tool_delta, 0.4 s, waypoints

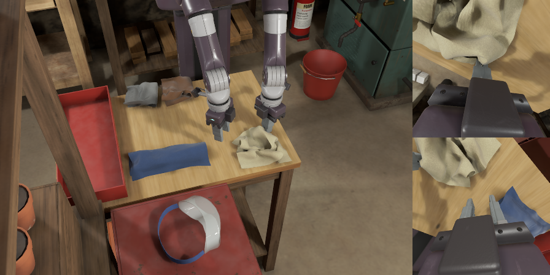R 23 1001 939, 7 100 2, -46 5 -88, 36. L 178 1058 1007, -3 100 -4, -63 2 78, 2. Base. Camera 1874, -2 74 68, 100 3 0

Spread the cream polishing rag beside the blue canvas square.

R512483517500498511500 L493499494494512506498 B500500500
